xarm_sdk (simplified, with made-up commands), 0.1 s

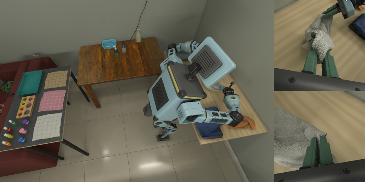R 600 72 925, 41 66 -63, 85 -52 1, 5. L 472 278 1094, 43 -57 -70, -80 -60 0, 11. Base. Camera -400 -651 2207, 6 55 -83, 99 -16 -4
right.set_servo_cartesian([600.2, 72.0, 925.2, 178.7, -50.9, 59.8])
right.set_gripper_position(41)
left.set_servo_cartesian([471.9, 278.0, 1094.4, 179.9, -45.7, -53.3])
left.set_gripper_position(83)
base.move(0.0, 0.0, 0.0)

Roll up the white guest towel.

right.set_servo_cartesian([603.7, 70.9, 946.2, 178.6, -51.0, 60.2])
right.set_gripper_position(35)
left.set_servo_cartesian([463.8, 297.3, 1084.4, 180.1, -45.9, -53.8])
left.set_gripper_position(46)
base.move(0.0, 0.2, 0.0)
